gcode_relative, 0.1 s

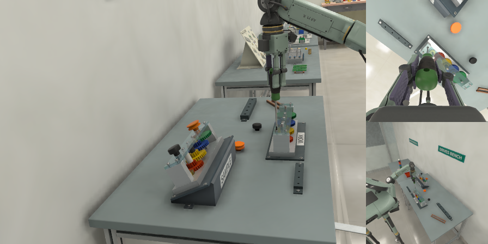R 675 137 272, 0 0 -100, 42 -91 0, 33. Base. Camera 915 1337 568, 5 -95 -32, -99 -2 -11

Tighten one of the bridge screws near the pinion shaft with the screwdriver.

G91 G1 X0.2 Y-1.3 Z0.0 A0.0 B0.1 C-8.7 S0.3
